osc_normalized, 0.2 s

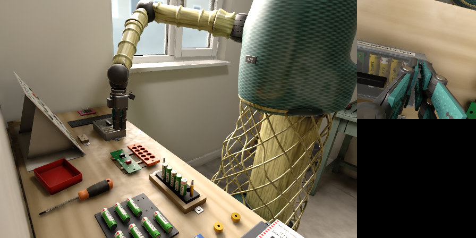R 701 -217 57, 2 -1 -100, -16 99 -1, 7. Base. Camera 873 729 484, -41 -83 -38, -91 42 6

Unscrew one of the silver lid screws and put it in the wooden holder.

[-0.017, 0.026, 0.000, -0.010, 0.002, 0.613, 1.00, 0.000, 0.000, 0.000]
